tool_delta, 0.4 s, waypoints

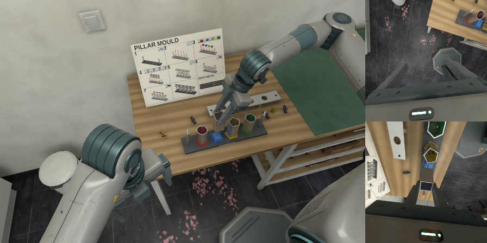R 103 728 500, -36 93 -9, 25 0 -97, 38. L -122 568 154, 0 100 0, 79 0 62, 128. Base. Camera 897, -4 83 55, 100 5 0

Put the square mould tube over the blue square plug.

R525501562500499500490 L500500500 B500500500
